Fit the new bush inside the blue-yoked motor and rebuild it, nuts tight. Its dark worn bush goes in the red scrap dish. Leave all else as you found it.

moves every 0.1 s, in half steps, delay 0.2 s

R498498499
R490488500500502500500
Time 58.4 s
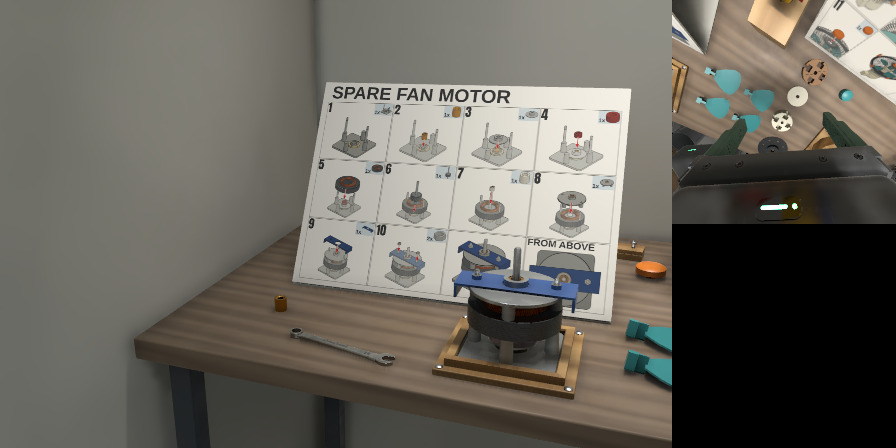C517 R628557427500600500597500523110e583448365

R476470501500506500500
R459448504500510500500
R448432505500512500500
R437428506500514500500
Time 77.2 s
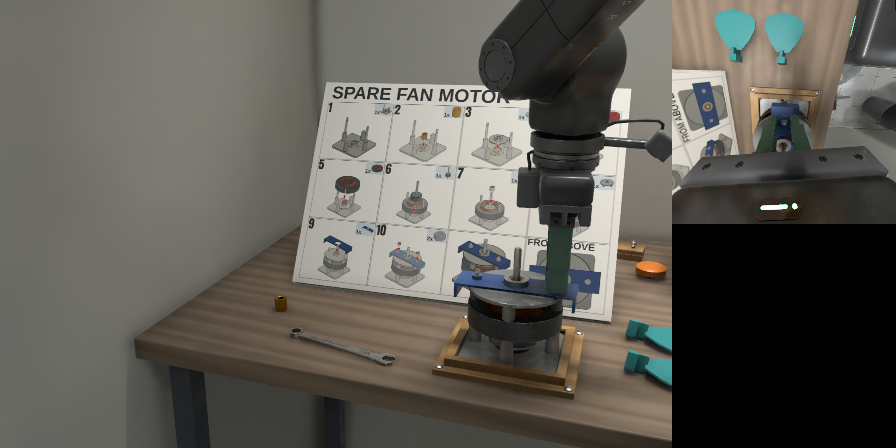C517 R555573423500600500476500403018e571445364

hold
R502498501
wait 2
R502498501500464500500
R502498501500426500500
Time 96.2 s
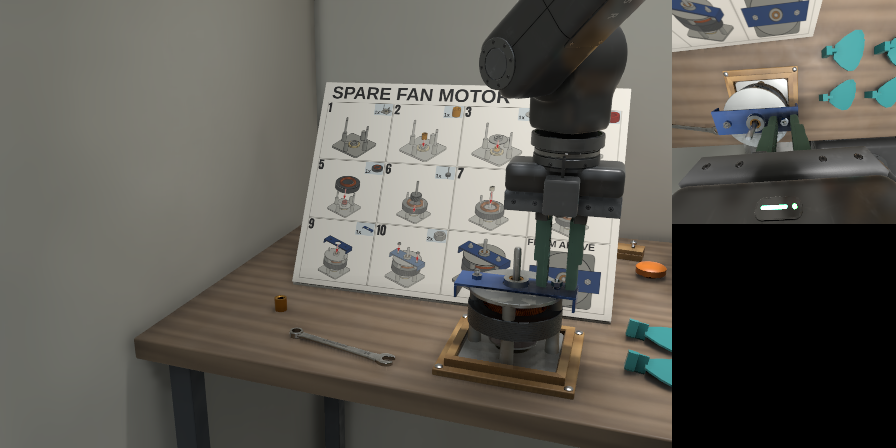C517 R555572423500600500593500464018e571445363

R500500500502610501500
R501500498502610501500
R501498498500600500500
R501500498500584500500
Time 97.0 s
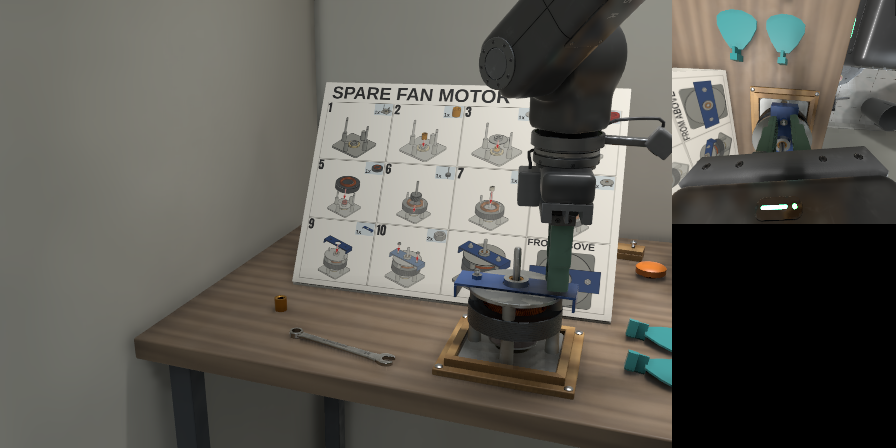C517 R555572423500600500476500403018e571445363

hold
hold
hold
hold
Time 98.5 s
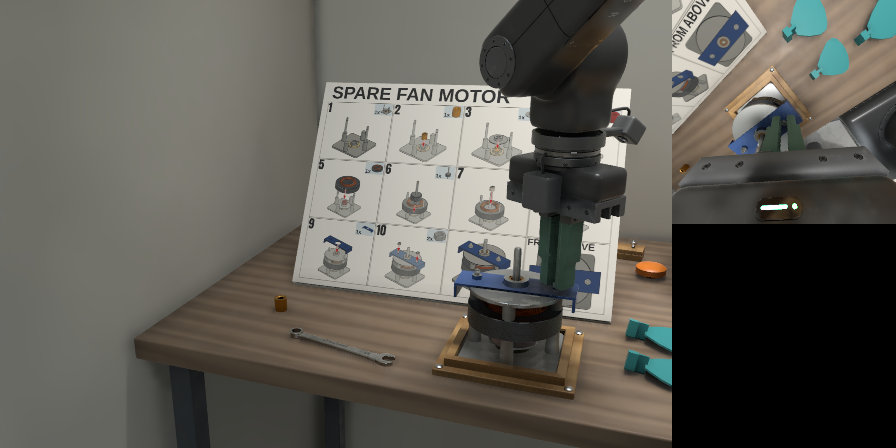C517 R556572423500600500556500417009e571445363

R500500500500390500500
R500500500500390500500
R500500500500390500500
R500500500500390500500
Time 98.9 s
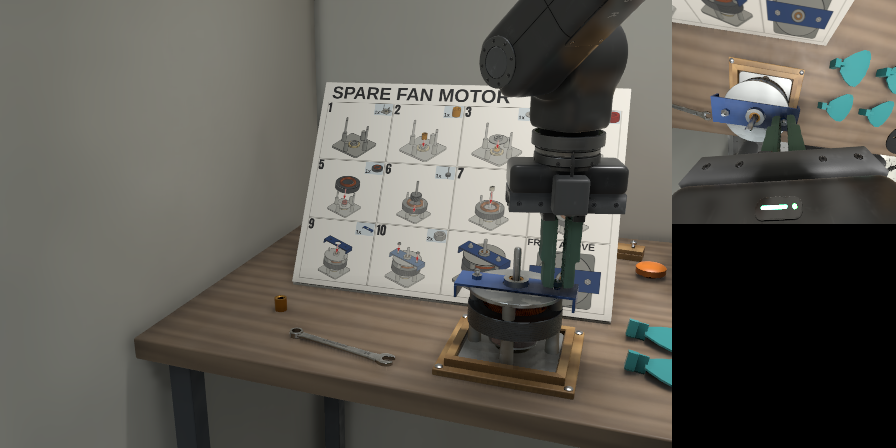C517 R556572423500600500600500496009e571445363

R500500500500390500500
R500500500500390500500
R500500500500390500500
R500500500500390500500
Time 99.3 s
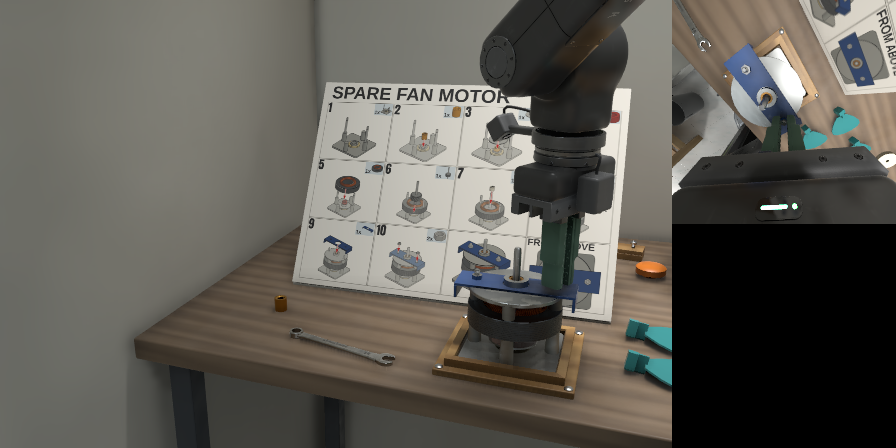C517 R556572423500600500577500564009e571444363

R500500500500388500500
R500500500500388500500
R500500500500390500500
R500500500500390500500
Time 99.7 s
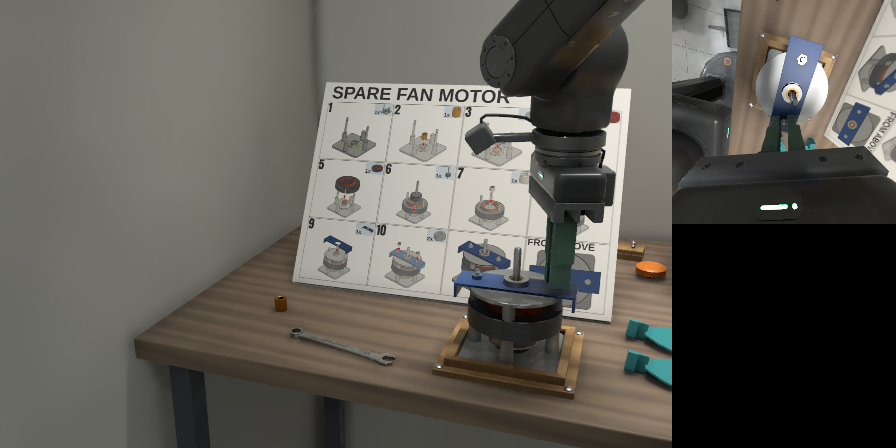C517 R556572423500600500494500600009e571444363

R500500500500390500500
R500500500500390500500
R500500500500390500500
R500500500500392500500
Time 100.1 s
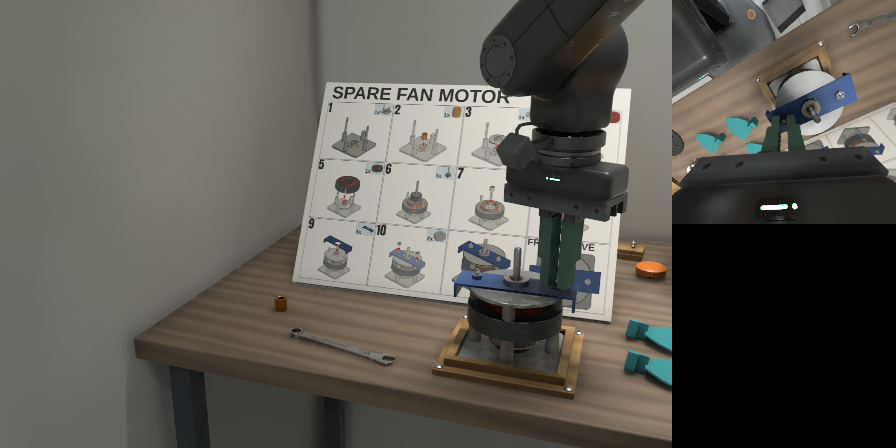C517 R556572423500600500422500563009e571444363

R500500500500404500500
R501500498500422500500
R501498498500454500500
R501494498
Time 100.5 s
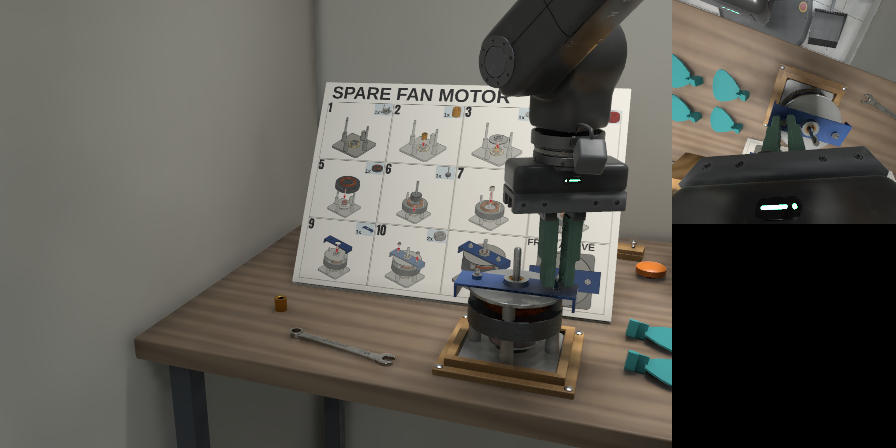C517 R555572423500600500400500492009e571445363

hold
hold
hold
hold
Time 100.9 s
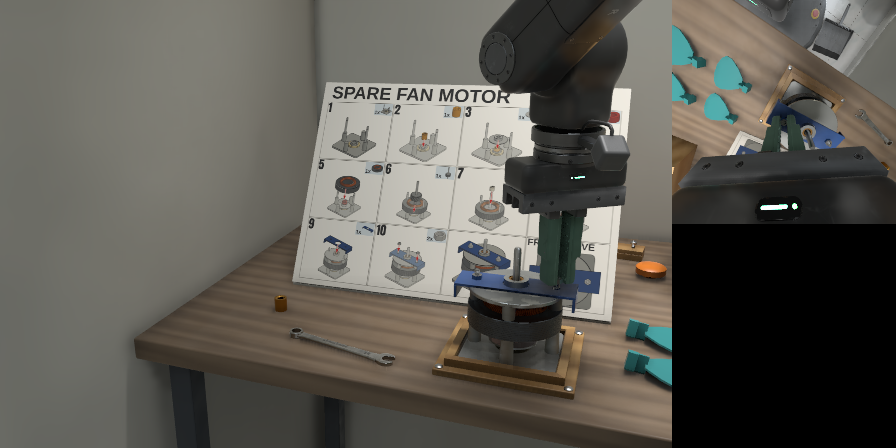C517 R555571423500600500402500479009e572444362

hold
R503500500
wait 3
R502476501
R500452500500508500500
R497436500500536500500
R488434506500564500500
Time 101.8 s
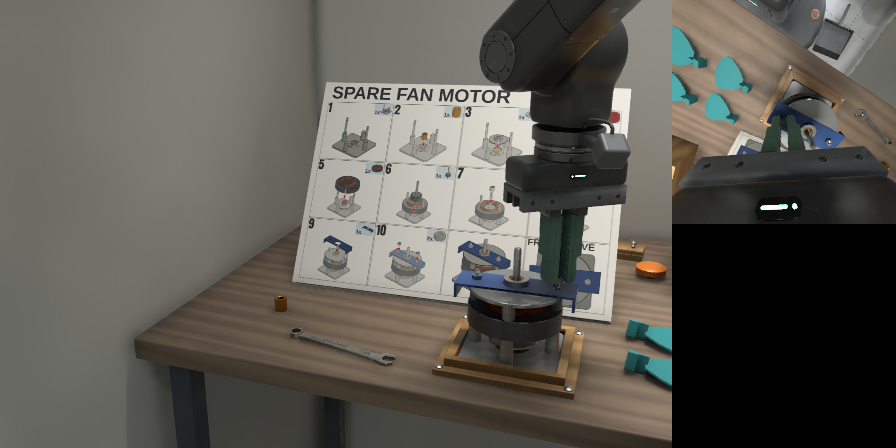C517 R556569423501600500402501479009e572444361

R469456514500580500500
R450486522499584502500
R431518530499586502500
R420540534500588500500
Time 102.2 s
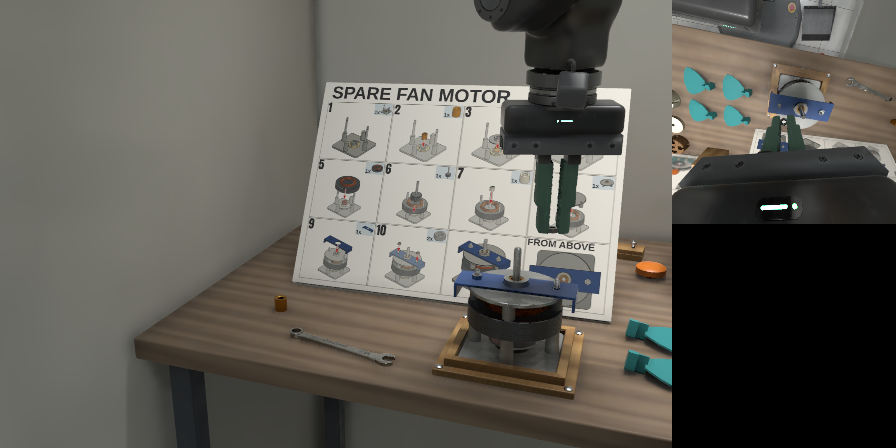C517 R552557424500600500402500521009e576443354

R415550537500586500500
R415550537502586501500
R415550537502588501500
R415550537502586501500
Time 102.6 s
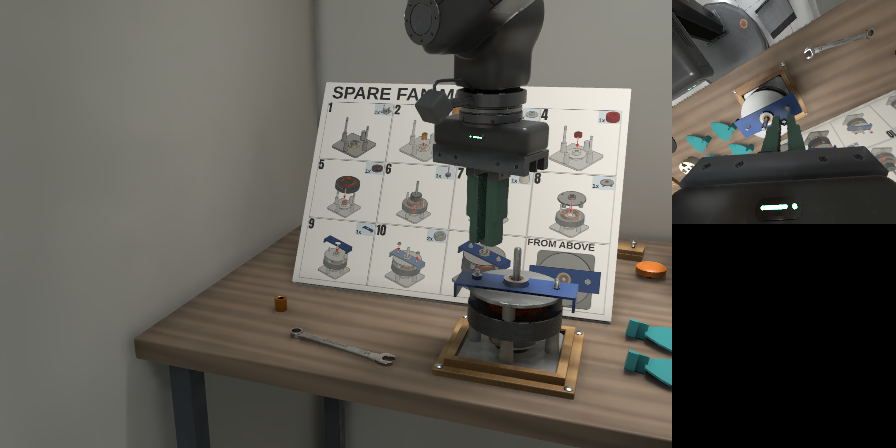C517 R536564431501600499435501576009e565446367

R415550537500586503500
R416548536500588503500
R416550536502588501500
R417548534502584501500
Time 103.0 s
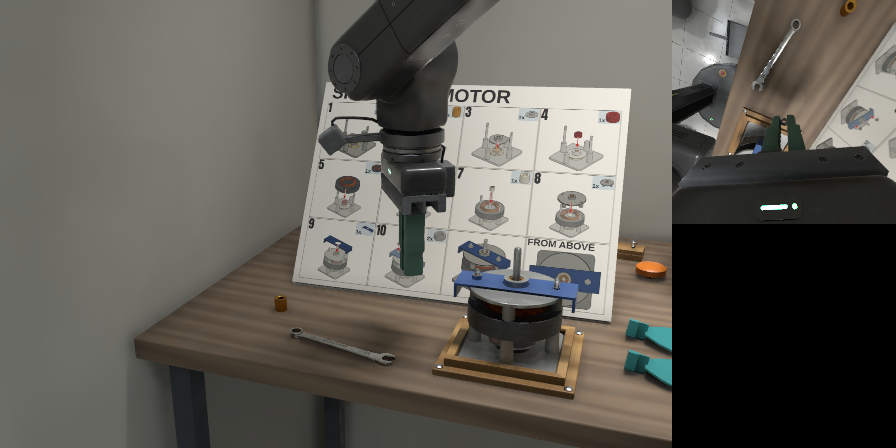C517 R519574439501600500486500599009e549453380

R432542528500576500500
R451536520499566502500
R468536515500550503500
R479536511502536501500
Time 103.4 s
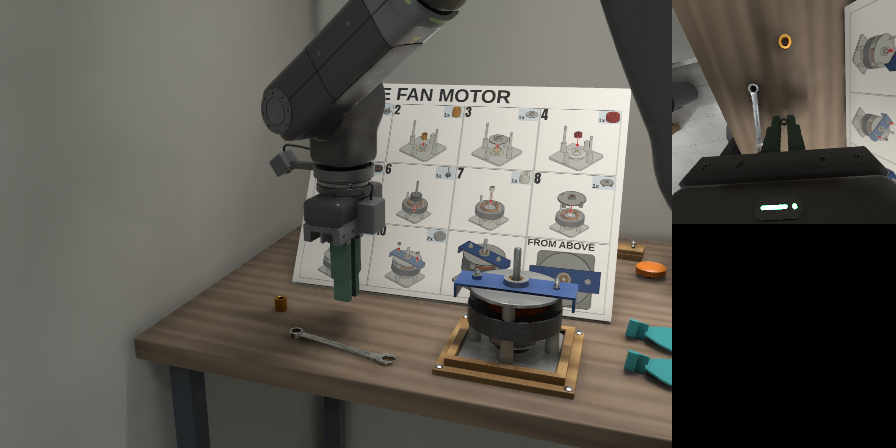C517 R499586447501600500554500584009e535463390

R489530504502520501500
R497522500502508501500
R501512498
R501504498500500500510
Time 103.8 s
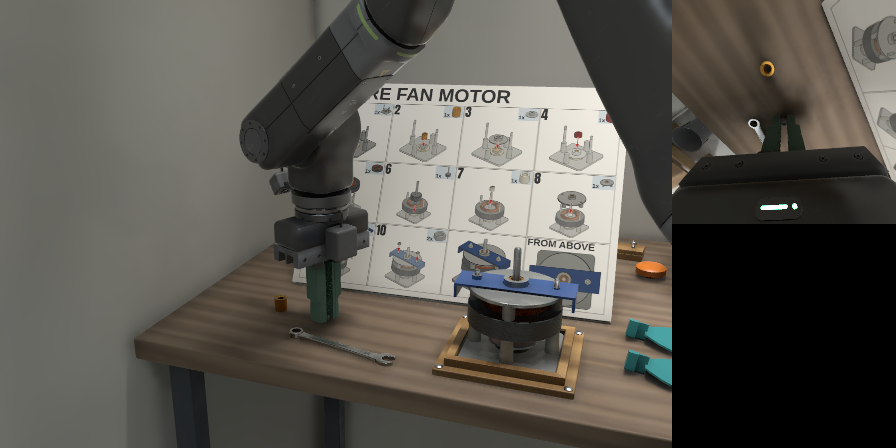C517 R493593449500600500576500565009e529469394

hold
hold
hold
hold
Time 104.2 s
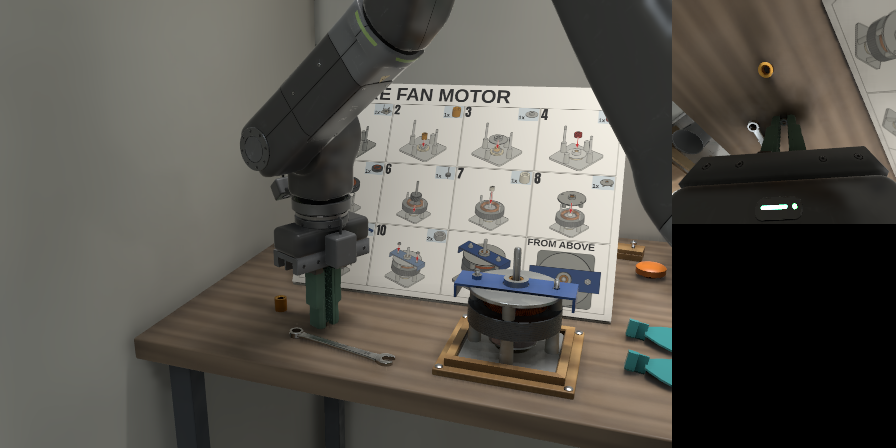C517 R493595449500600500577500564018e529470395

hold
R501482498
R502466497500504500500
R511456496500518500500
R519458492500534500500
R527466488500544500500
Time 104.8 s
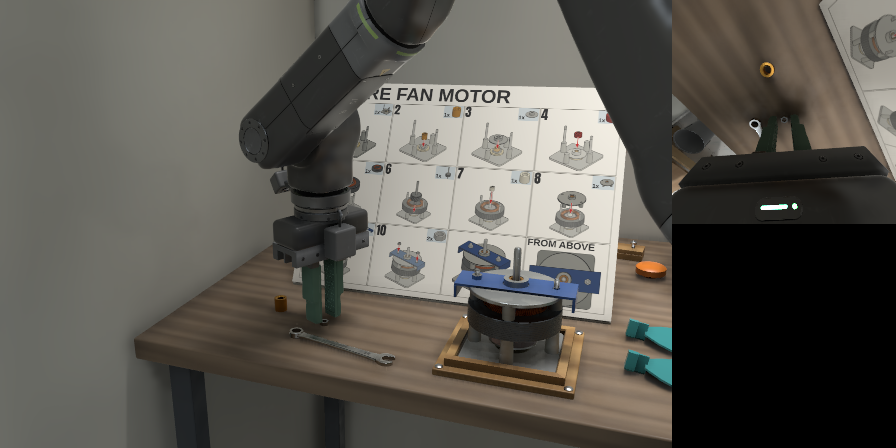C517 R493591449500600500577500563019e530468393

R531472486500554500500
R547468479500572500500
R566462471500586500500
R577458466500592500500
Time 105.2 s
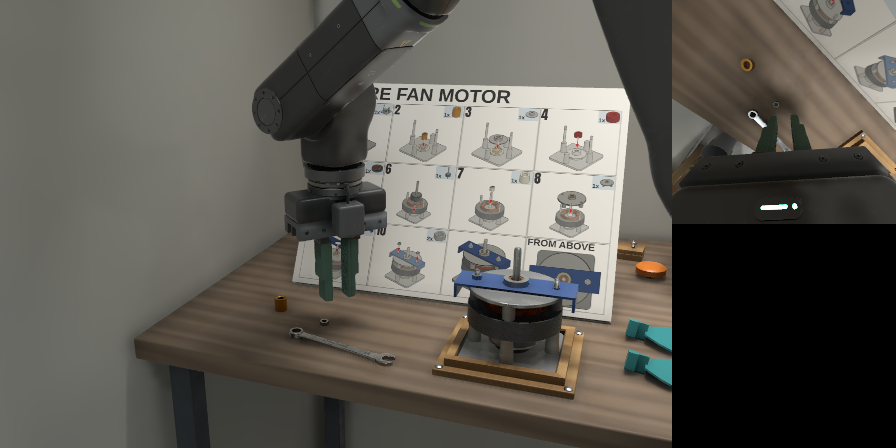C517 R498585447500600500591500541019e536463389

R578458465500596500500
R578458465500596500500
R578460465500596500500
R576462468498594499500
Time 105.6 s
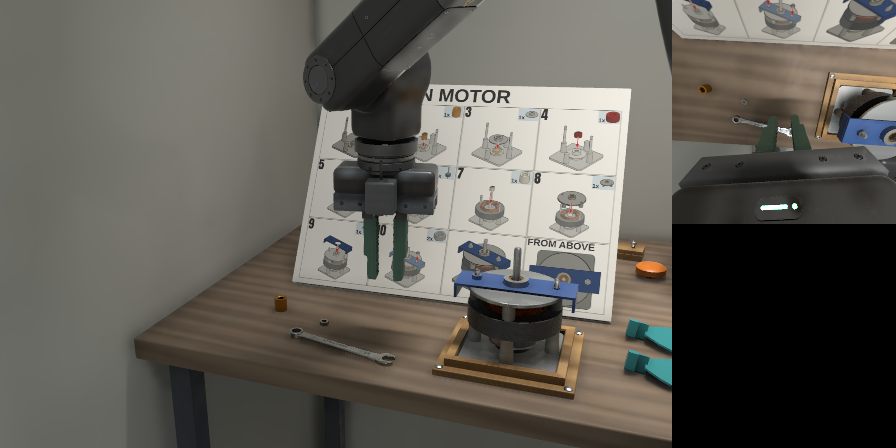C517 R512576441500600500597500477019e548454381

R569468470498590499500
R551480477500576500500
R536490483500558500500
R526504490500546500500
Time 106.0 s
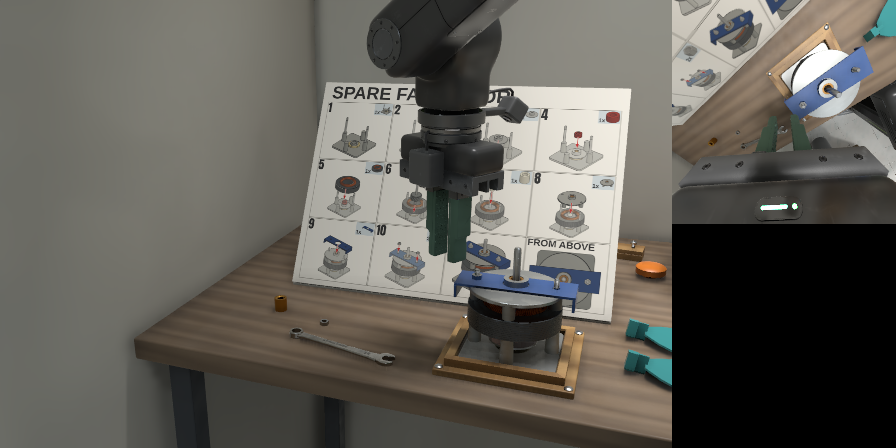C517 R530567434500600500551500414019e561448371

R519514492500536500500
R511510496498522499500
R504502498
R501500498500500500500
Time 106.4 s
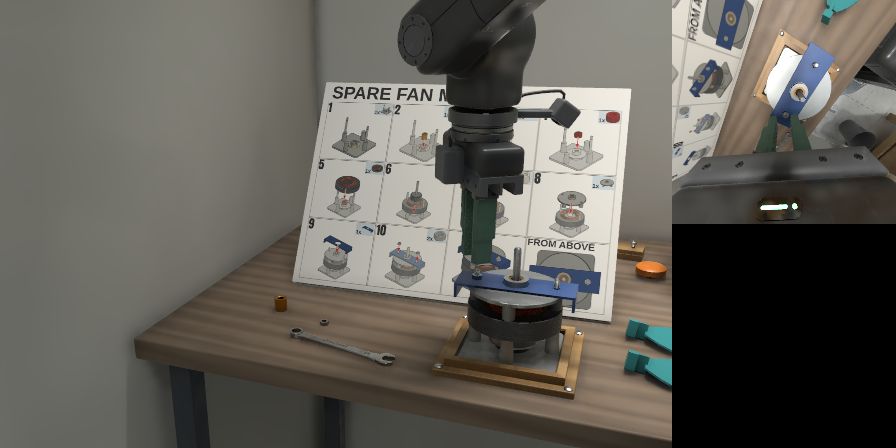C517 R536568431500600500516500401019e564446368

R501500498
hold
hold
hold
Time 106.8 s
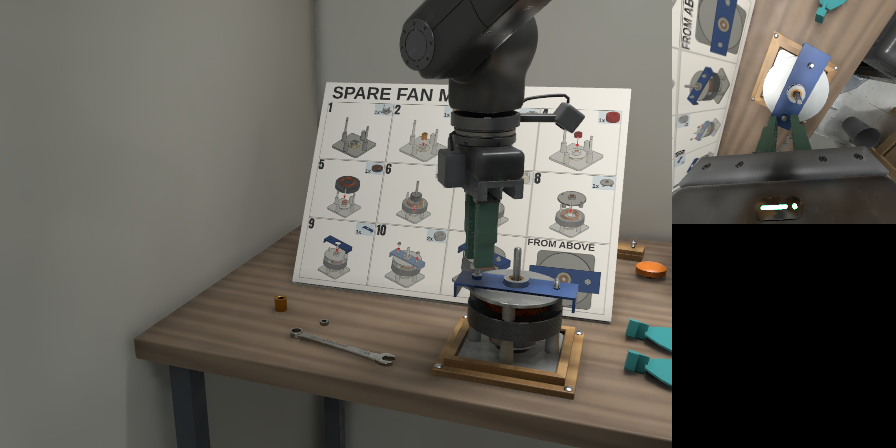C517 R536568431500600500513500401019e564447369

R500512500
R498522499
R500522497
R501516498
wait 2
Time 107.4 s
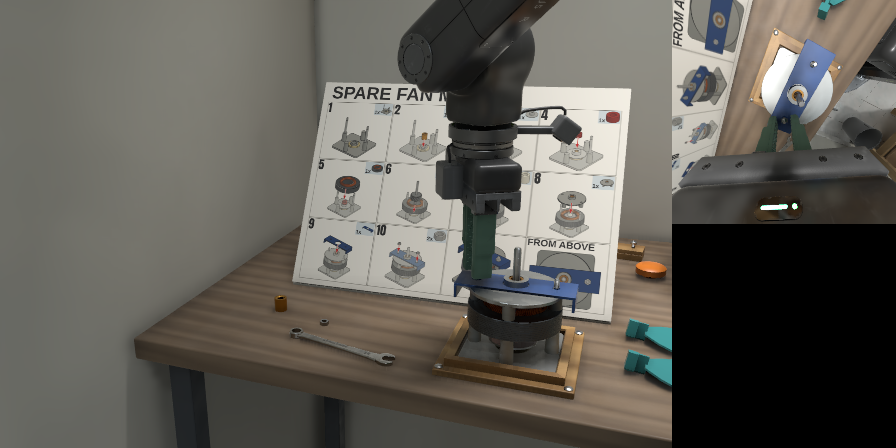C517 R536572431500600500513500401019e562447371

R501500498500500500481
hold
hold
hold
hold
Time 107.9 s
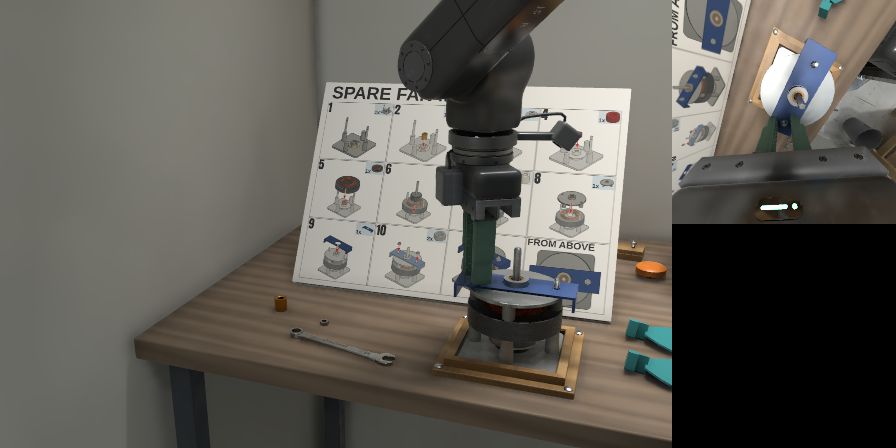C517 R536573431500600500513500401019e561448372

hold
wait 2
R501498498502454501500
R501498498502408501500
R501498498500392500500
